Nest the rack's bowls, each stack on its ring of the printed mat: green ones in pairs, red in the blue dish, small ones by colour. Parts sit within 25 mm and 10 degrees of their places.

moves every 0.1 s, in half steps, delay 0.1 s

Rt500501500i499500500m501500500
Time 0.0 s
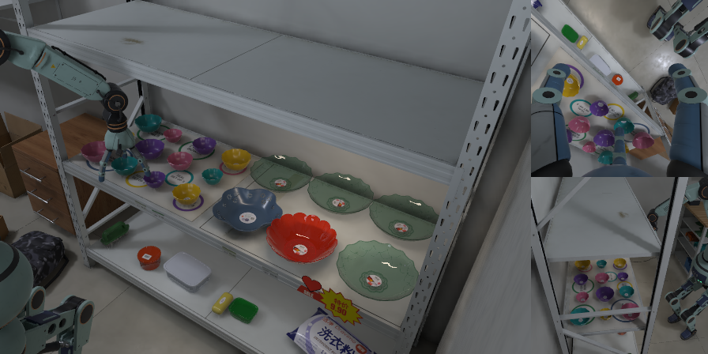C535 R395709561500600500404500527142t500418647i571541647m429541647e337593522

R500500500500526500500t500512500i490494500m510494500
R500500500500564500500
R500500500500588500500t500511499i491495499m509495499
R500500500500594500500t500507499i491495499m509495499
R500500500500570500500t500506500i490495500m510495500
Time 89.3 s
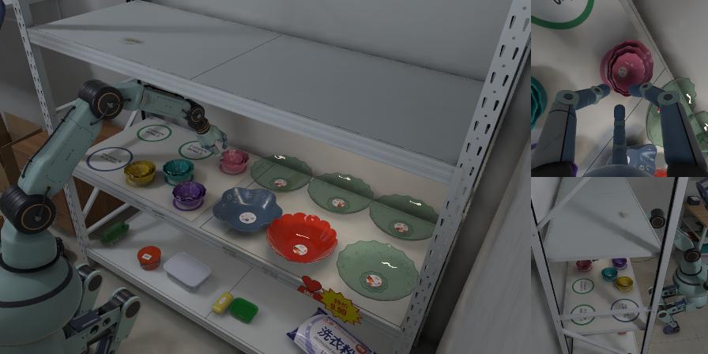C535 R466738637536587534592474469032t500476646i521512646m479512647e386647562

B499499500
B499496500
B500491500
B500486500
R501502499 B500482500
B499478500
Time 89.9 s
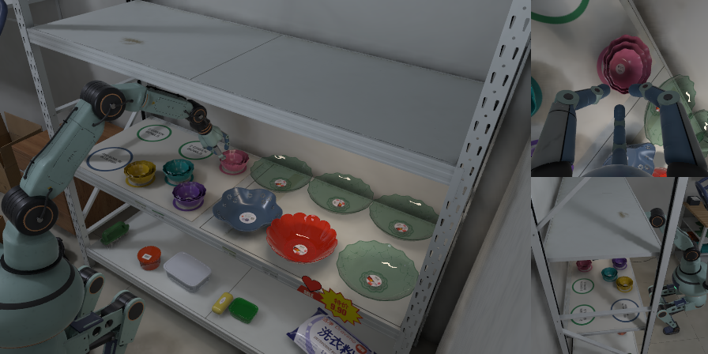C535 R470738635536587534592474469032t500476646i521512646m479512647e391647558

B499475500
B499472500
B499469500
B499467500
B499465500
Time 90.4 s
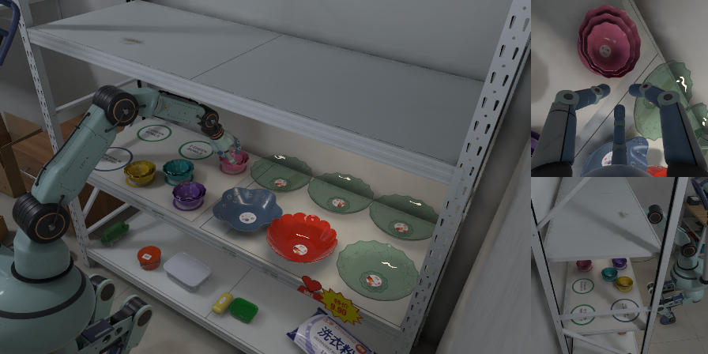C535 R483738626536587534592474469032t500476646i521512646m479512647e404647549

B499463500
B499463500
B499463500
B499463500
B499464500
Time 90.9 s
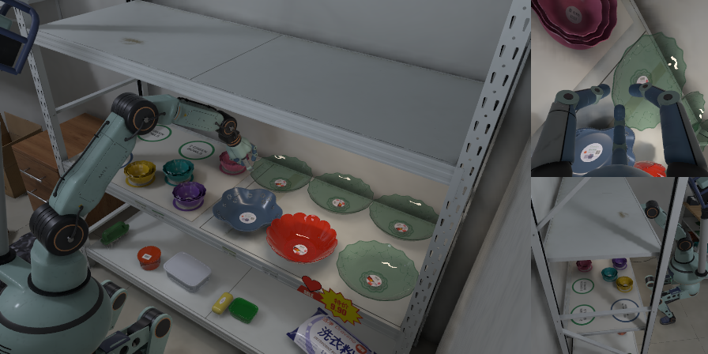C535 R499738615536587534592474469032t500476646i521512646m479512647e421647538

B499466500
B499468500
B499470500
B499473500
B499477500
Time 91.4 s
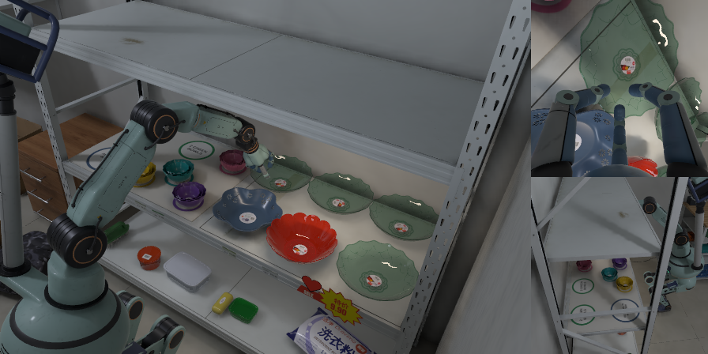C535 R514738604536587534592475469032t500476646i521512646m479512647e435647528

B500481500
B500485500
B500489500
B500493500
hold
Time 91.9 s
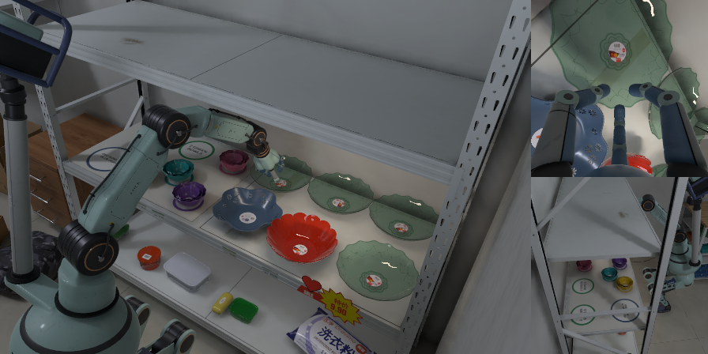C535 R522738600536587534592475469032t500476646i521512646m479512647e442647524

hold
R497500497499498499500
R483500480496490496500
R468502458494478491500
R453502440492468486500
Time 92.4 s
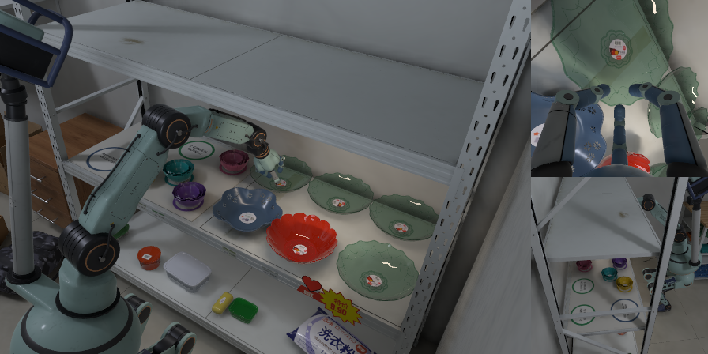C535 R519738597536587535593472475032t500476646i521512646m479512647e439643521

R443502427489462483500
R443502424488460484500
R446502427488462484500
R453502437489468486500
R459502445490472487500
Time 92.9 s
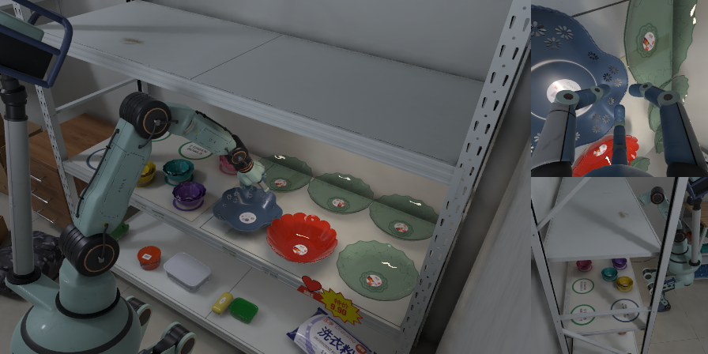C535 R505738577537584539589456510032t500476646i521512646m479512647e428630509

R464504451490474490500
R467504454490476490500
R467502457492476489500
R468502458493478490500
R470504460493480490500
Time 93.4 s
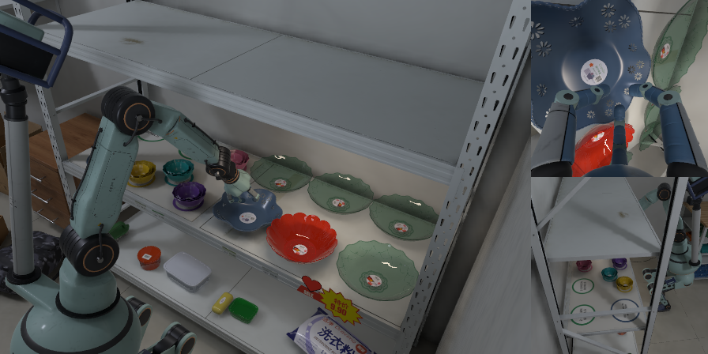C535 R495738565536583542579449534032t500476646i521512646m479512647e421624502

R470504460493478490500
R467502457493476490500
R464504451492476489500
R461504448490474487500
R459502448492472486500
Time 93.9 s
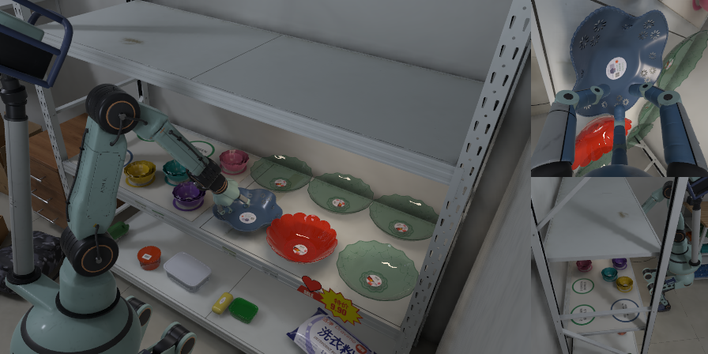C535 R486739553536582544564444552032t500476646i521512646m479512647e414620496

R464502454493476487500
R471504461493480490500
R483504480496488496500
hold
R500502500
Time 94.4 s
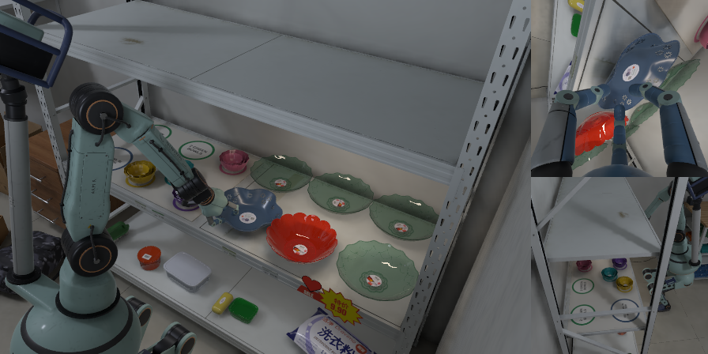C535 R478739543535581547549441565032t500476646i521512646m479512647e409619492

hold
hold
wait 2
R501500499
hold
hold
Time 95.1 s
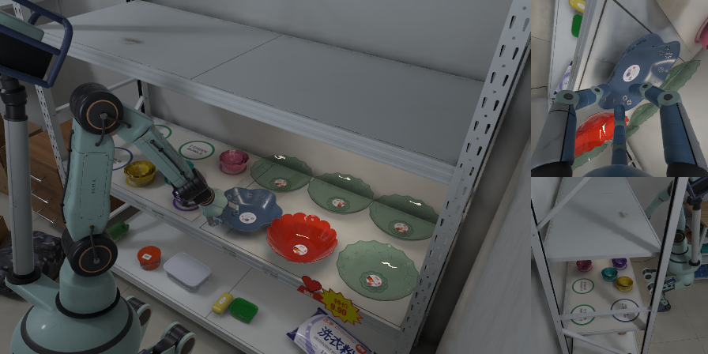C535 R479739543535581546549442565032t500476646i521512646m479512647e409619492

hold
R503514503
R503528506
R504536507499500499500
R504538507
R506534509
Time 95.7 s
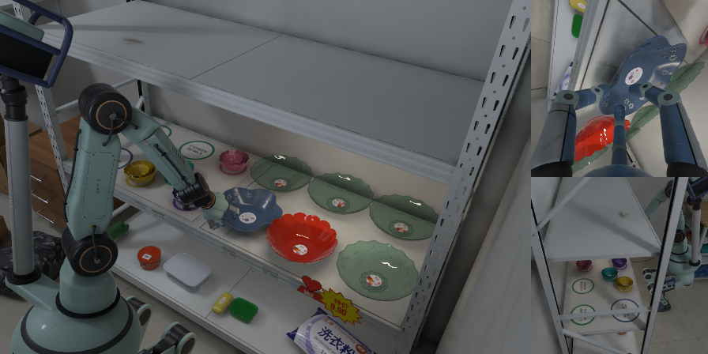C535 R479746544536581546549442565032t500476646i521512646m479512647e416621497

R508526511t500504500i496498500m504497500
R508522511
R510520510m504497500
R506512506t500504500i496497500m505498500
Rm505498500
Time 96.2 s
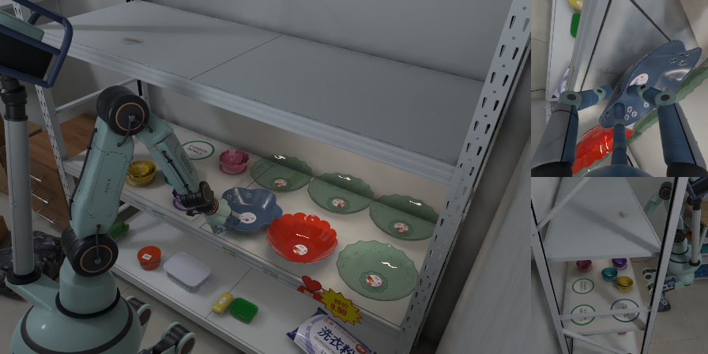C535 R482752547536581546549442565023t500480646i517510646m483509647e422624501

Rt500504500i496497500m505498500
Rt500504500i496498500m505497500
Rt500504500i496498500m504497500
Rt500504501i496498500m505497500
Rt500504501i496498500m505497500
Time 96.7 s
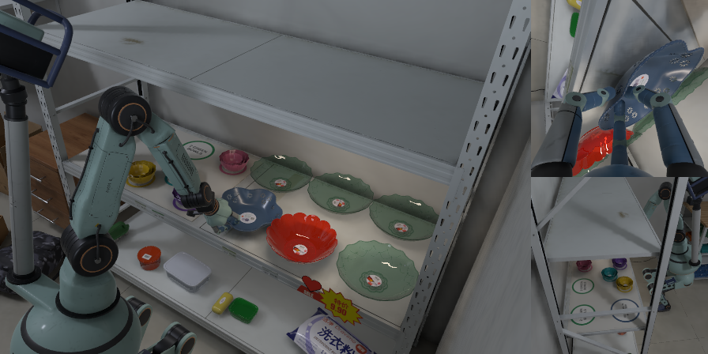C535 R482752547536581546549442565010t500486646i512507647m490506647e422624501

Rt500504500i496497500m505497500
Rt500506500i496497500m505497500
Rt500504498i496497498m505497497
Rt500511494i488492492m513492491
Rt500517489i480488484m521487483
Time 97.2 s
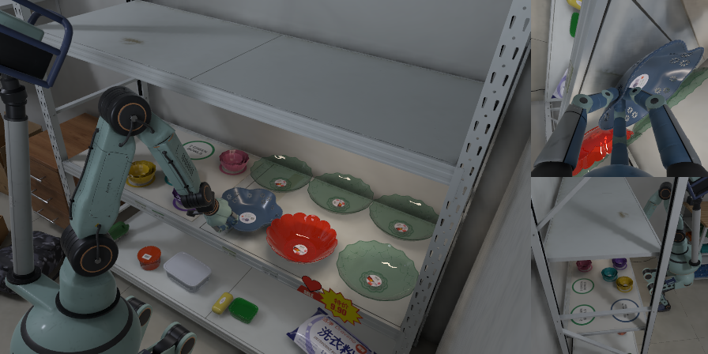C535 R481752547536581546549442565001t500490647i508505647m495504647e422624501

R500496500t500519488i478487482m522486481
R501472501501500501500t500519489i479487484m522486482
R501448501i479487484
R500432500
R501428501
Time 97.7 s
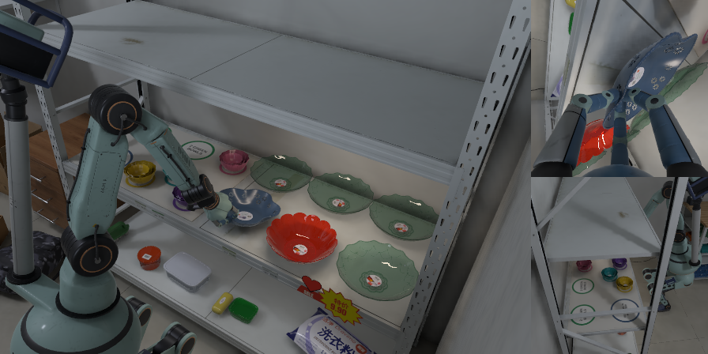C535 R481743547535581546549442565000t500491646i507505645m496504646e414621496

R501428501
R500430503
R496432507501496501500
R487440515501490501500
R471464533500482500500
